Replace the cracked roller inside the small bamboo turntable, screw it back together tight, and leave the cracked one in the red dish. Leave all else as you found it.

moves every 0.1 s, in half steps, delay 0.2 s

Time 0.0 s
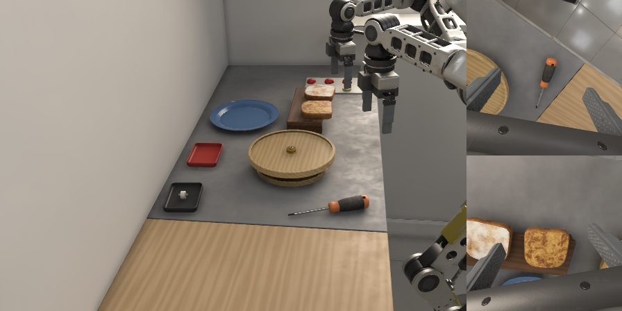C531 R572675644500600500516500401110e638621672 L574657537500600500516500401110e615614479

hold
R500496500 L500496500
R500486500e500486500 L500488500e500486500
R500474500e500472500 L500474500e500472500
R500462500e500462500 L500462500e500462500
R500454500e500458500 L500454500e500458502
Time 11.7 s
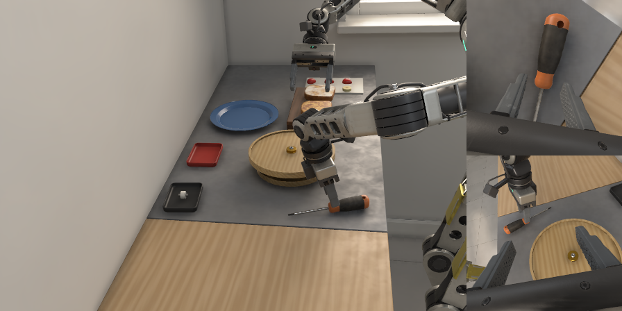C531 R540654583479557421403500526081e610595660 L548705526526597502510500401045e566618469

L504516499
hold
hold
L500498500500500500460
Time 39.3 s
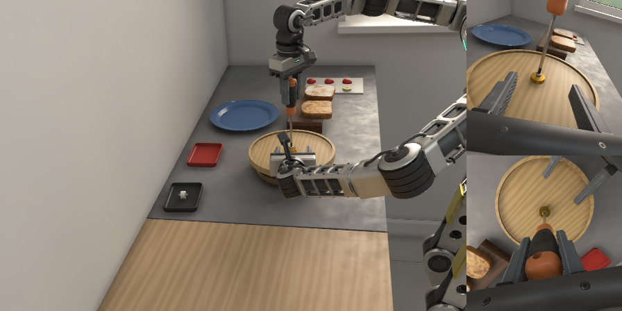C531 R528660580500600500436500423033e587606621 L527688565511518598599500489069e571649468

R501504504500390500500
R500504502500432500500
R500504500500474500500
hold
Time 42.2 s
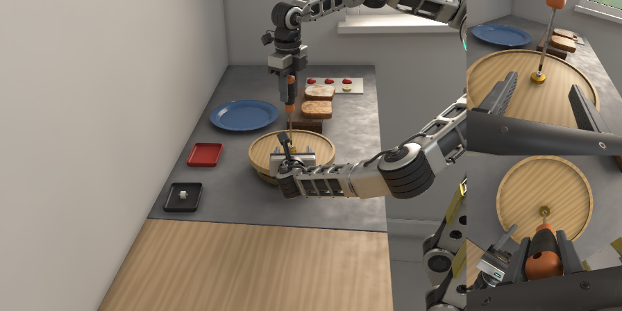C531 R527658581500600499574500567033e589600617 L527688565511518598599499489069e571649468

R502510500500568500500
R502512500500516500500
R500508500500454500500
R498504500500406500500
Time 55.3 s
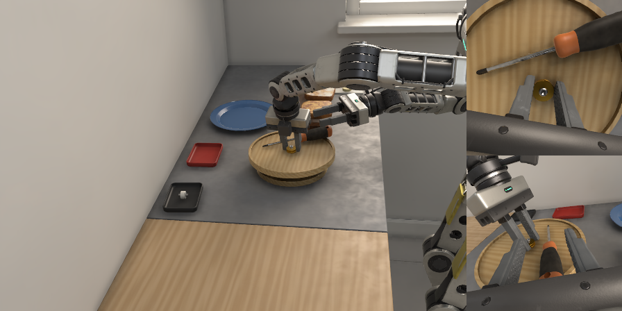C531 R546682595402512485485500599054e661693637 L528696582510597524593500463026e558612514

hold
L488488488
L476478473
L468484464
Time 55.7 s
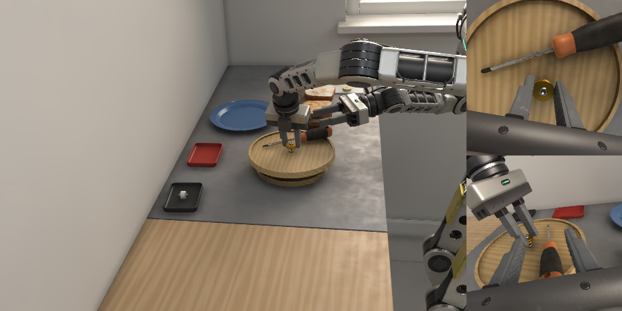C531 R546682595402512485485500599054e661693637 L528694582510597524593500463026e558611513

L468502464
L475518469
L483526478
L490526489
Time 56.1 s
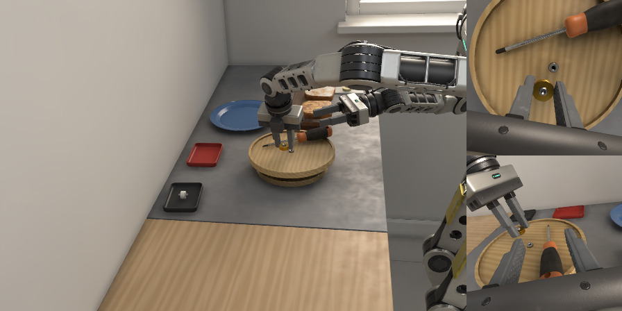C531 R546682595402511485485500599054e661693637 L522692575510597524593500463026e557612509

L495520497
L500510498
L500502500
L500500500
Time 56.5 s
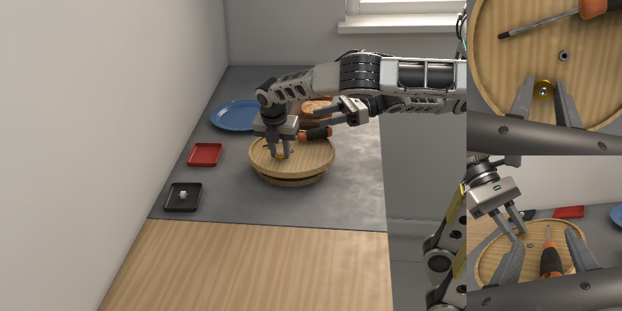C531 R546682595402512485485500599054e661693637 L519697572510597524593500463026e557616509

hold
R498496500500500502500 L500500500500500500517
R492472501506494511500
R486450504511486521500 L500496500
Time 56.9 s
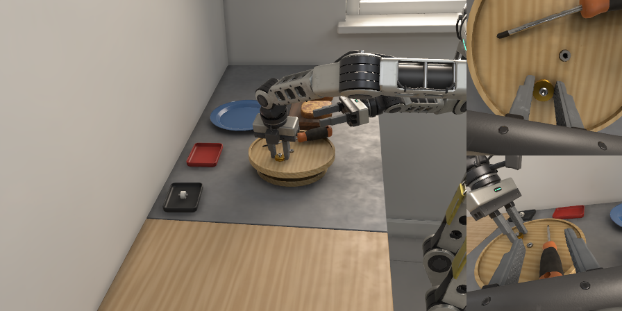C531 R546682595402511485485500599054e661693637 L519697572510597524593500463027e557616509

R486452504522474537500 L500472498
R486466500530464550500 L499446496500502502500
R488476498536458553500 L502436488499516506500
R490482498538454551500 L505444479495536509500
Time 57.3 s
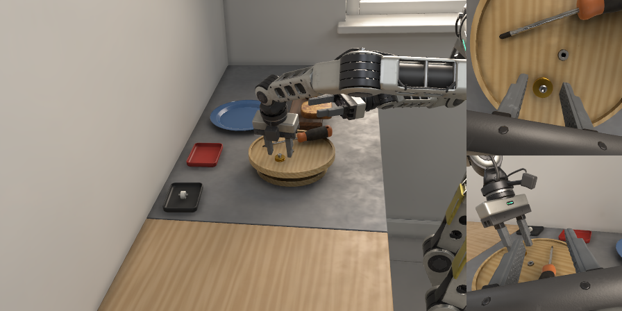C531 R544673596404493471473483595054e659691644 L519693572510597524593500463043e557614508

R490488498542452548500 L507462469494554513500
R490492500543454546497e435468536 L508478460493568517497
R492496499547454541500e423458540 L511490456491576518500
R492502499550452537500 L511498456488576516495
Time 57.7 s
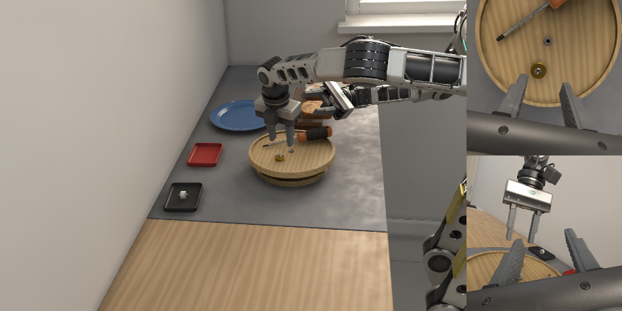C531 R541669595427475436457444571054e652687650 L520683566508598518576506436043e558607503

R492508503553454532500 L511508456488576514500
R492512503557456530495 L510514458490576512500e503496479
R491516505561458527500 L510526462489574508500e502498488
R489518508562458523500 L507534469489566506500e499508494
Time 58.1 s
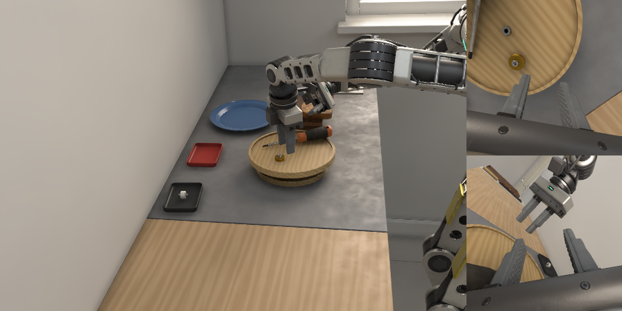C531 R539670596460491409460412527046e634677658 L522683557503600507527506404037e559605497

R490522512566462518500 L505526481492540503500e497510496
R488524514569466516495 Le498504500
R486524516571470513500
R487526518573474511500
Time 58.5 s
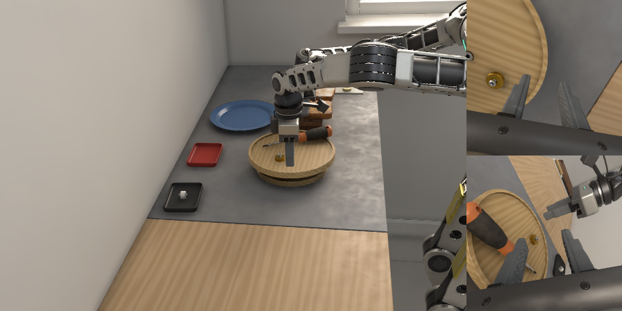C531 R536675598487533406475407471041e617661660 L524688551500600500489500401037e559605495

R485526522576480507500 L498500500500500500500
R485526522578486504496
R486526524577492502500
R487528524577498500500
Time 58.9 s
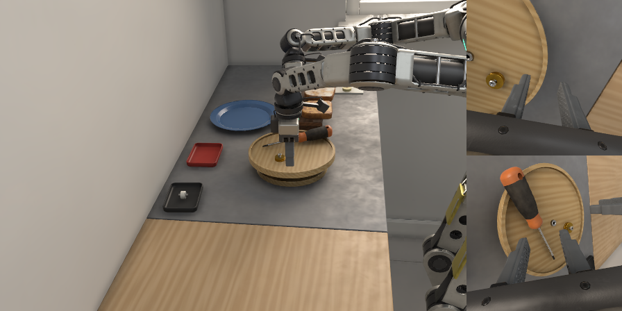C531 R533680603498578437490437423037e605646657 L524688551500600500489500401037e559605495

R487532524573504499500
R491532522564506498500
R494520513538504498500
R499506504514502500500
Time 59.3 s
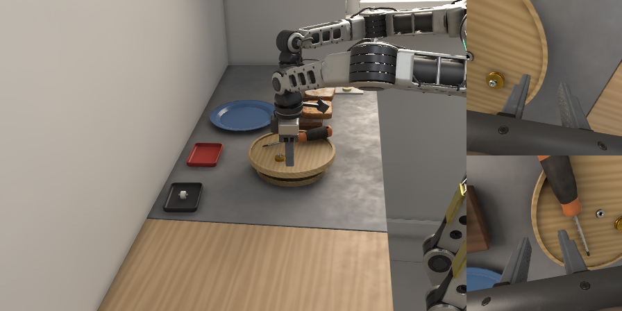C531 R531687608500599488490488401037e596635649 L524688551500600500489500401037e559605495

hold
hold
R500526500498500500491 L502526502500500500491
R500550500 L503552504
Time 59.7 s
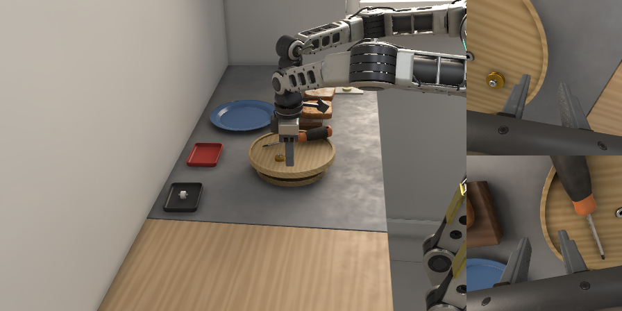C531 R530689609500600501488501401037e593633645 L524688551500600500489500401037e559605495

R500550502 L500552502
R500534500 L500534500
R502516498 L500516500
R500504498
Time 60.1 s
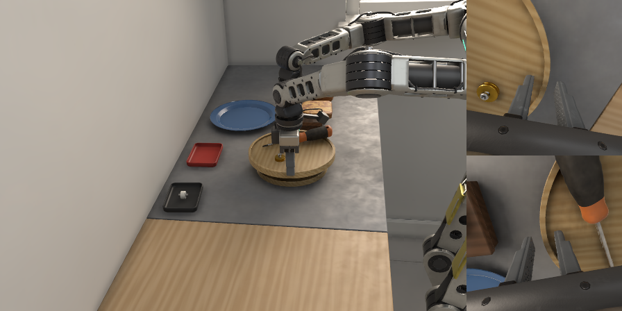C531 R530697610500600500488500401028e593637644 L524697552500600500489500401028e558610496

hold
hold
R500502500500500500472 L500500500500500500471
hold
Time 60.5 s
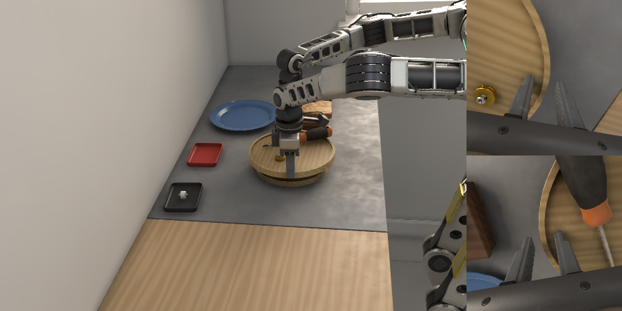C531 R530698609500600500489500401028e593638644 L524698552500600500489500401028e558611497

hold
hold
L504500501
hold
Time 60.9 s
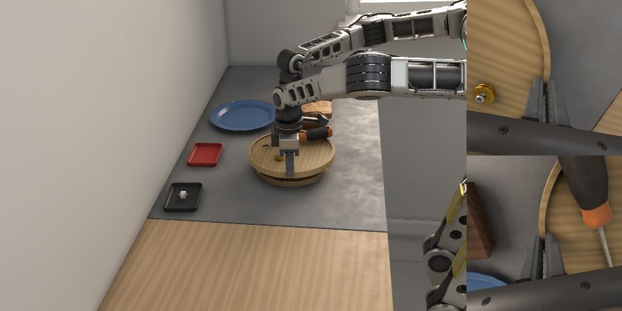C531 R531698609500600500490500401006e594638644 L523698551500600500490500400005e558611497

hold
R498492502 L504490501
R498482502 L504480501
R498474502 L502474502
R499470496 L505474495
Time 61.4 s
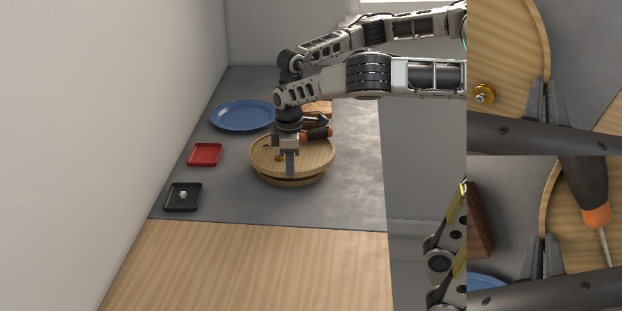C531 R531698609500600500490500400006e594638644 L524698551500600500490500400005e558611497

R502468475 L508470474
R509468452 L515470451
R513474427 L521476426e520492422
R517482412 L523486412e527500411
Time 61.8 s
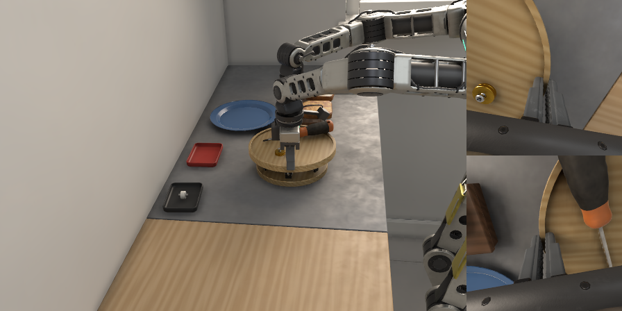C531 R531693607500600499490499400006e593635644 L524693549500600500490500400005e559608494

R520490406 L524494405e534510406
R520496404 L526500403e538522407
R520502404 L526504403e544520414
R518508406 L526510405e548524420
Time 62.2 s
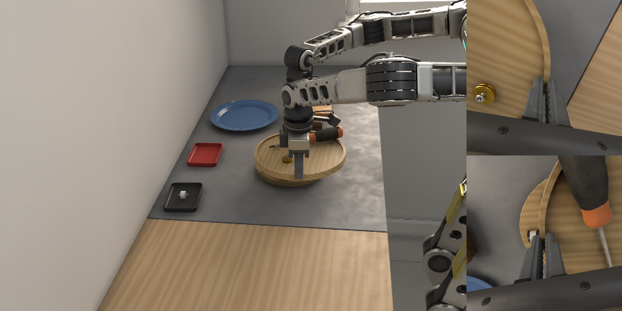C531 R535690589501600500490500401006e590635636 L528689531499600500490500401005e565607475

R518514408 L524514407e551532425
R518518408 L524520407e555526433
R519526410 L525528409e557530439
R517534414 L523536414e553534449
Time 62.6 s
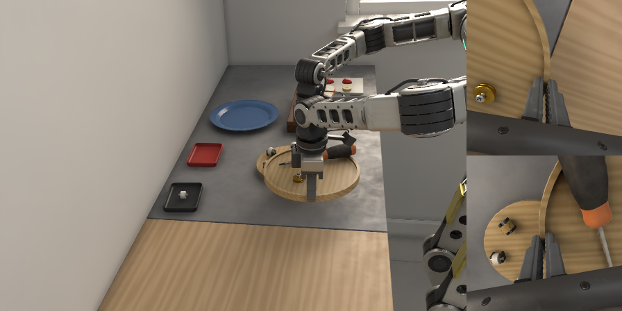C531 R540692568501600500490500400006e587636623 L533692510499600500490500401005e575613456

R513552429 L519554428
R508564446 L514566445
R502554471 L508556471
R499532492 L504536489
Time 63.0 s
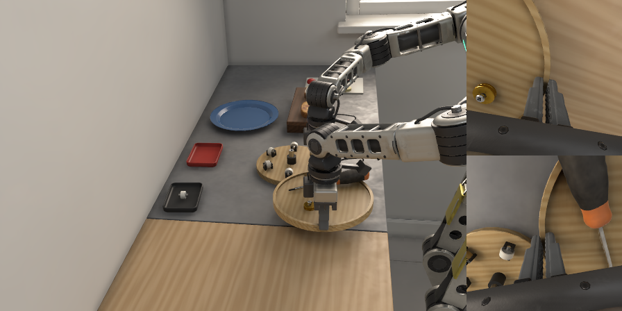C531 R544700550501600500490500401006e587640608 L537700492499600500490500401005e586619445

R496514501 L502516500
hold
hold
R494500503500504502524 L502500502500502498524
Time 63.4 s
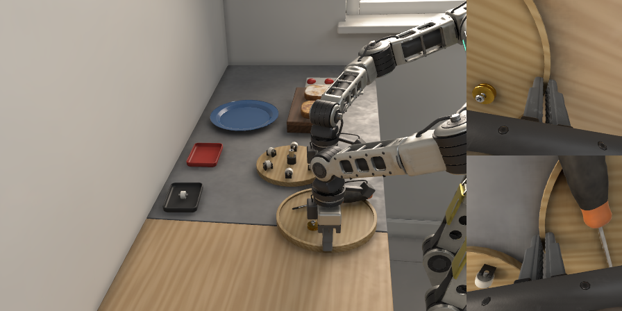C531 R545709546501600500490500401006e588644603 L538709488499600500490500401005e587622445

hold
hold
hold
R500498500 L498494500500502500506
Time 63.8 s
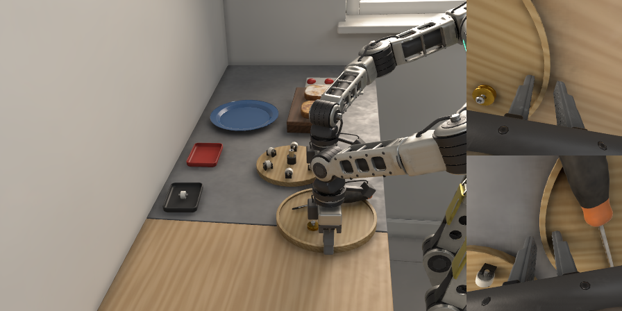C531 R545709546501600500489500401030e588644603 L539709488500600500489500401029e587622445

R500484500 L498462500
R498464502 L500432500
R491440518498512500500 L500448500
R481428535494526501504
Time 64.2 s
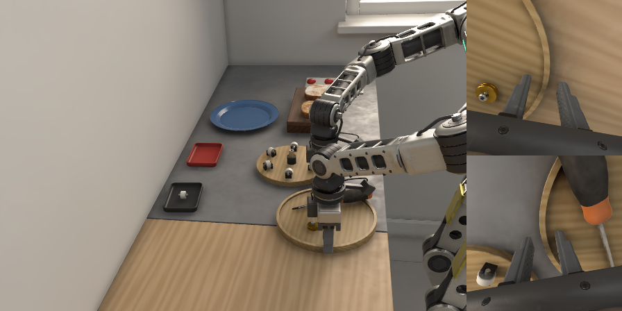C531 R545708546500600500488500401030e588643603 L538705488500600500488500401035e588621444

R474438544490548502500
R472456545488566502516
R472466545486574500500 L500500500
R471468547484574498515
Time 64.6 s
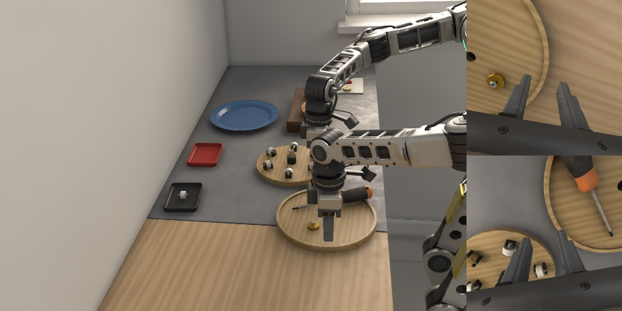C531 R541694553499600496468496405034e586638612 L538699488500600500488500401035e589620443

R471472549483574495500
R471472549483574493516e509508543
R471472549483574493500
R471474551482574491516
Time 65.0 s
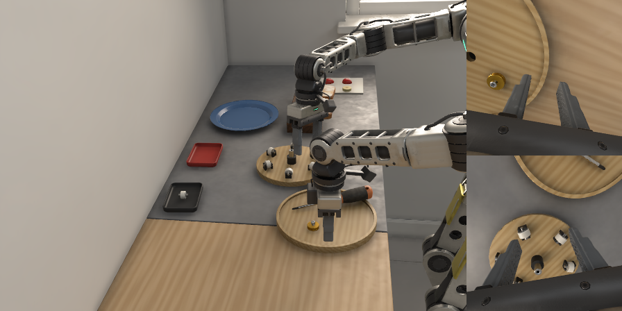C531 R535687563495599486423487438065e587637624 L538699488500600500488500401035e589620443

R471474549482572489500
R471472549480572487503
R471468547479572485500
R474470542481566485500
